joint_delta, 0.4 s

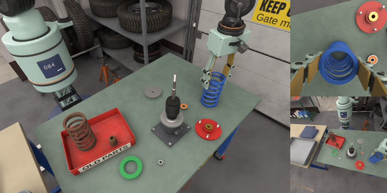R joints -31 61 68 0 51 -128, 877 503 139, 0 0 -100, -37 -93 0, 82. Torso joints 151. Camera 1141 -110 665, -56 43 -71, 66 75 -6

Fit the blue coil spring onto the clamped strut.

R500498500500502500488
